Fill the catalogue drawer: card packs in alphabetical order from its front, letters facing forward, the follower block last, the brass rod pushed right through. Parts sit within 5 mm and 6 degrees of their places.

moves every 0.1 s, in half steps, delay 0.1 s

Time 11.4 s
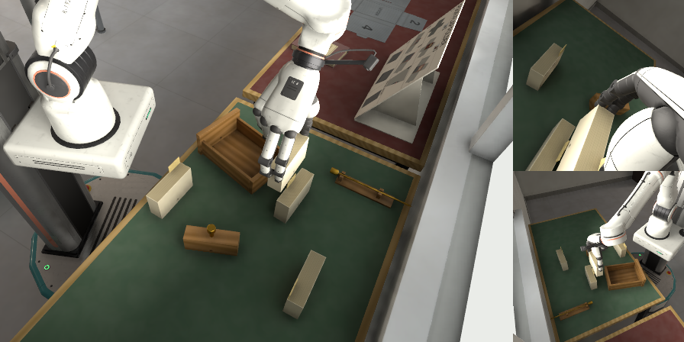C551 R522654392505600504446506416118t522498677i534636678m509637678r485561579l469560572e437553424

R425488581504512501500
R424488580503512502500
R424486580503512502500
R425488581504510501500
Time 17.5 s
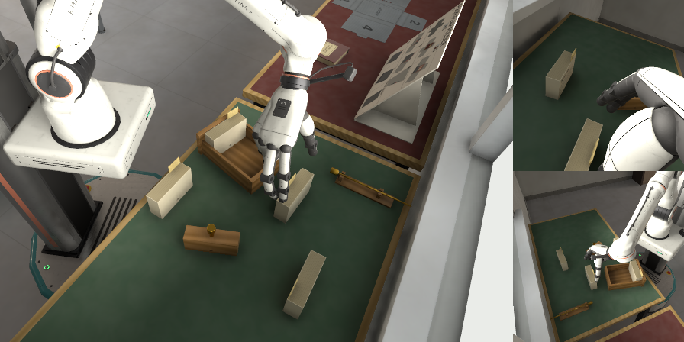C551 R531670387526595483444501417136t521486675i533647677m509648678r486557594l470555584e440555427

R498498499498500499500
hold
hold
R497500500
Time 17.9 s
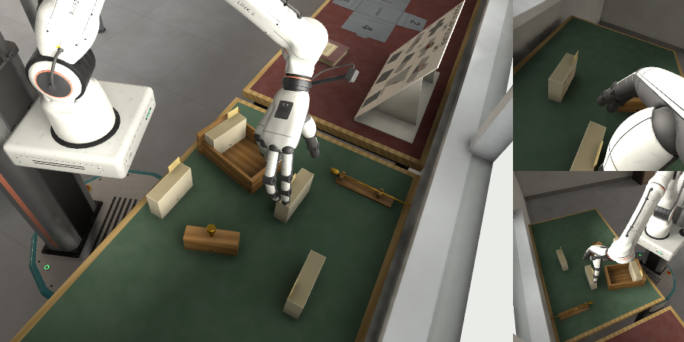C551 R531670387527595482444500417136t521486675i533647677m509648678r486557594l470555584e441556427

hold
hold
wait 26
R498518499
R498536499502500501500
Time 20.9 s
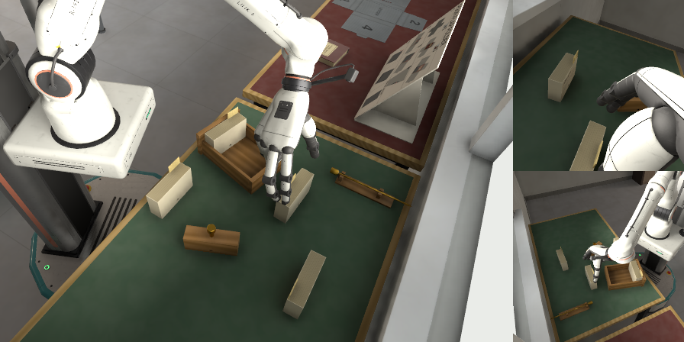C551 R531670387527595482444500417136t521486675i533647677m509648678r486557594l470555584e441556427

R498542499
R498538499
R497536500
R497530500
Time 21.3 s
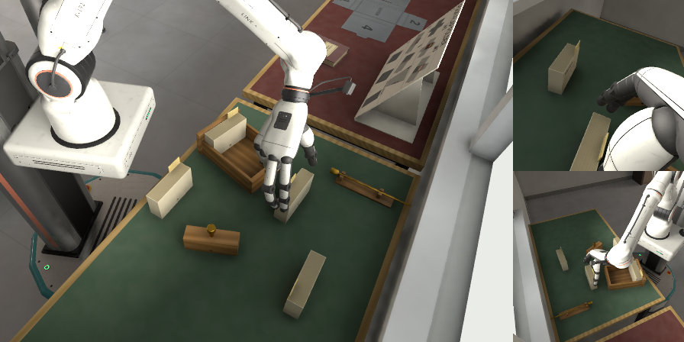C551 R531679387526595483444500417136t521486675i533647677m509648678r486557594l470555584e445558427

R498516499
hold
hold
hold
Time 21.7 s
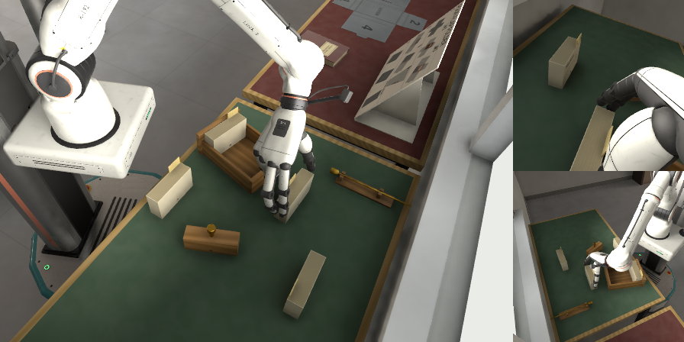C551 R532683386526595483444500417136t521486675i533647677m509648678r486557594l470555584e447560427

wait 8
Rt500508502i500495501m500498500
Rt500513502i500489501m500492500
Rt500516501i501487500m500488500
Rt500511500i501489500m500488500
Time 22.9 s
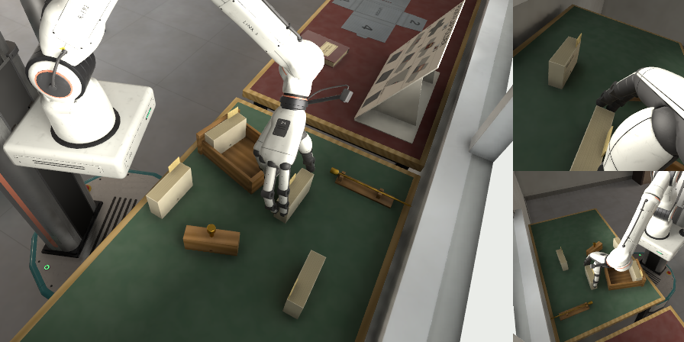C551 R532683386526595483444500417129t521493677i533641678m509645678r486557594l470555584e447560427

Rt500497500i500503500m500488500
Rt501509502i499496501m500498500r500500499l500500499
Rt501521502i499491501m500495500r500500496l500500496
Rt501533502i499485502m500493500l501500496
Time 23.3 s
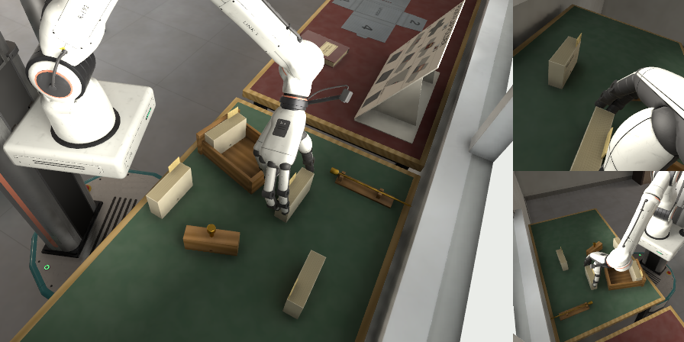C551 R532683386526595483444500417123t521493676i533638678m509635678r486557593l470555584e447560427

R497494500t501528502m500489500r500500496l501501496
R497474500t501527501i499485502m500487500r500500496l501501496
R493450502t501526501i499484502r499500496
R485432513501502498500r499501496l500501497
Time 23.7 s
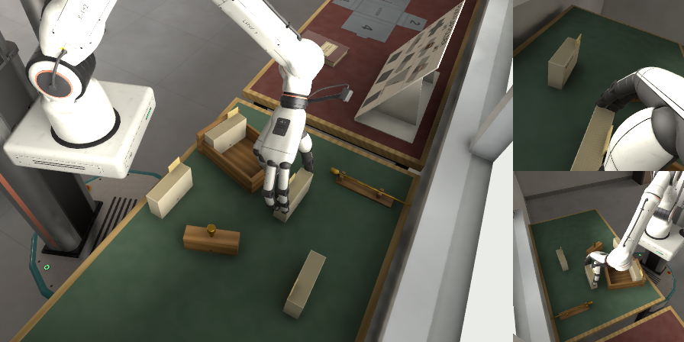C551 R531681387526595483444500417118t521499677i533638678m509638678r486557588l470556579e446559427

R472426527501504498500r500501496l500501497
R452440546501506498500
R437462563504508498500r500501496l500501497
R428484571505510496500
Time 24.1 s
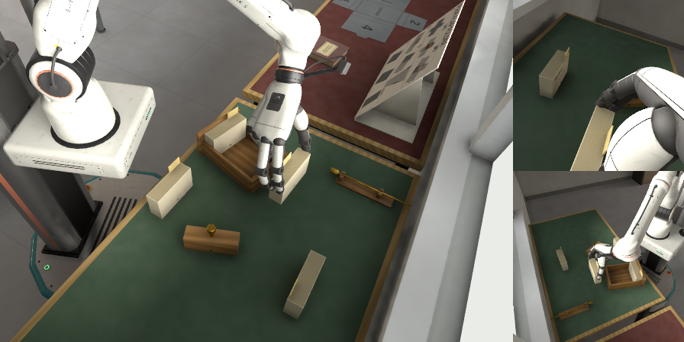C551 R525667393527595483442502418118t521499677i533637678m509638678r486557583l470558575e435553428

R425496576505510496500
R423500577506510499500r499502499l500501499
R423500575506510499500
R426502574507510498500
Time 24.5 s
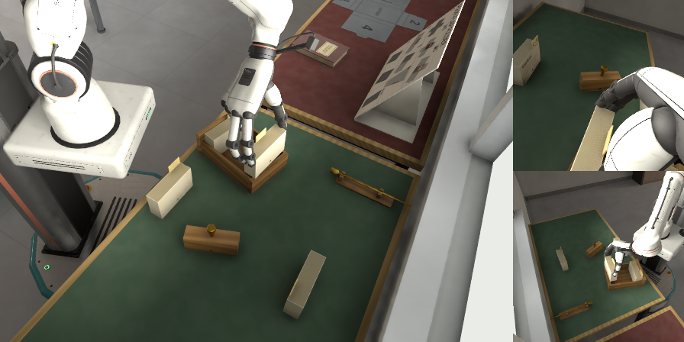C551 R510665409529594484437506423118t521499677i533637678m509638678r486558581l469559573e423548431

R428502571507508498500r500502499
R444500553506506499500
R459500537504504501500
R480500520
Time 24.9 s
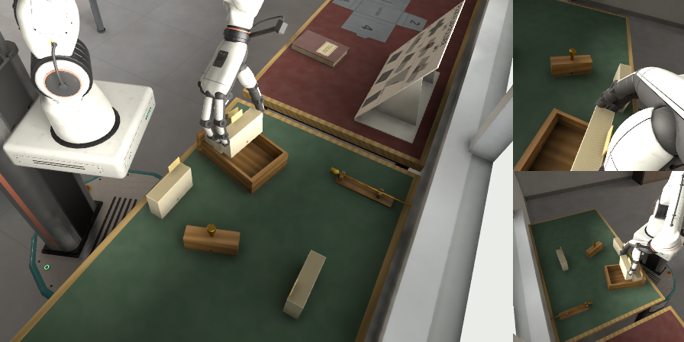C551 R496665424531594485432510427118t521499677i533637678m509638678r486561580l469559573e414546432

hold
hold
R500498497502502501500
hold
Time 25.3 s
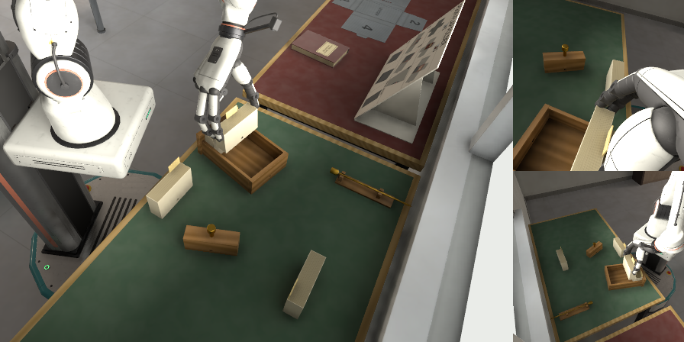C551 R493666427530594485432511428118t521499677i533637678m509638678r486561580l469559573e413545432

R498500499
R498512503
R496522505502502501500
R493518500
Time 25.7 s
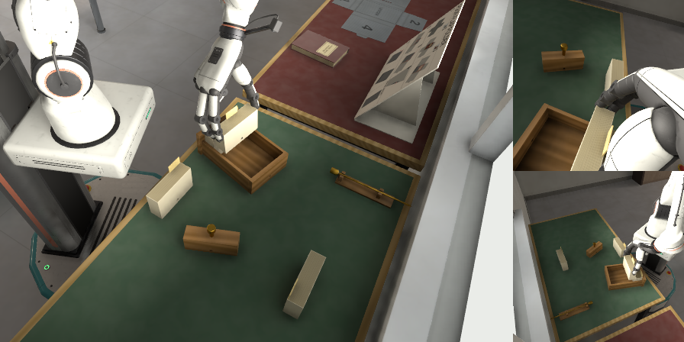C551 R493667427530594486431511428118t521499677i533637678m509638678r486561580l469559573e414546433

R490510493
R492512494
R497518498
R502524504495500504500
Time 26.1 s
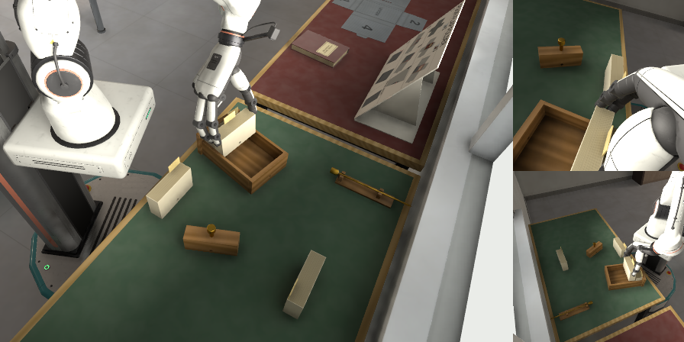C551 R492671427529595486430511429118t521498677i533637678m509638678r486561580l469559573e416546433

R506528509490500510500
R506528512490500510500
R503526510492500507500t503526501
R497520508496500505500
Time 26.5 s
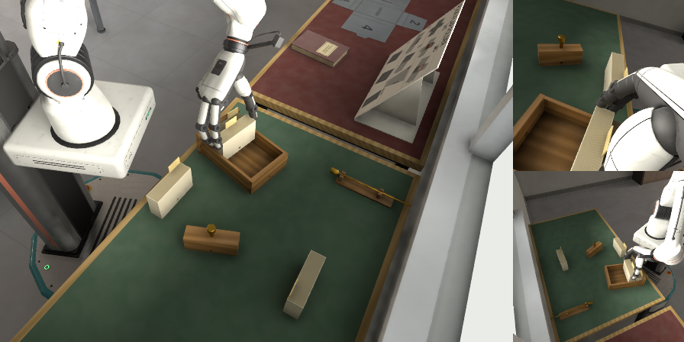C551 R493677428524595480430503429118t521498677i533637678m509638678r486561580l469559573e425549438

R492512507
R491506506
R493502502
R494504501
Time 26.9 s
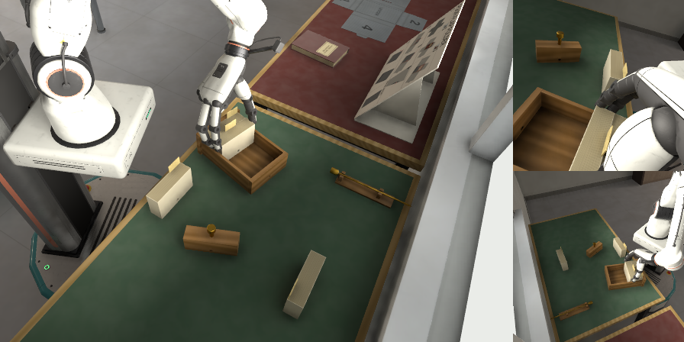C551 R492681430522595478430500429118t523498677i533637678m509637678r486561580l469559573e428551440

R497506500
Rt500526501
R498502499
hold
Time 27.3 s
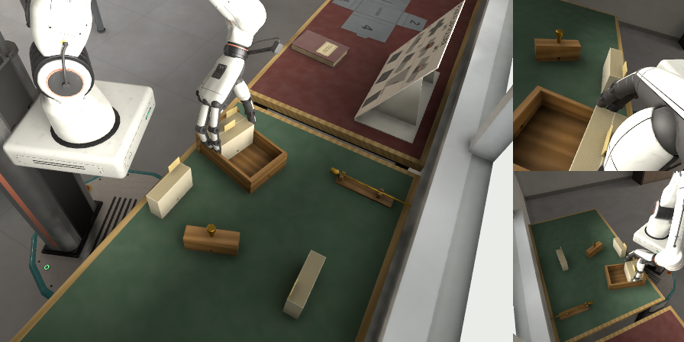C551 R491682430522595478430500429119t523498677i534637678m509638678r486561580l469559573e429551440

hold
Rt500513501i500492501m500494500
Rt501500500i500500501m500499500
R498500499t500499500i500501500m500501500
Rt500499500i500501500m500502500
R498494499t500499500i500501500m500502500
R500488497t500499500i500502500m500502500
R502470494t499493500i499507499m500508500r500497504l501498503
R506456482500500497500t499491499r500495505l501497505
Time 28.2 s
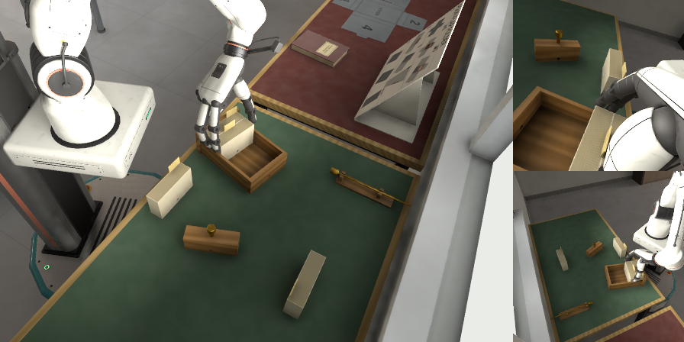C551 R491681430522595479430500429125t523494677i534640678m510641678r486561580l469559573e428551440

R516458452501496496500t499493499r500498508l501497508
R528468423501494496500i500502500m499501500r500499505
R535476408501492496500r500500504l500500504
R537482402499492494500r500500503l500500502
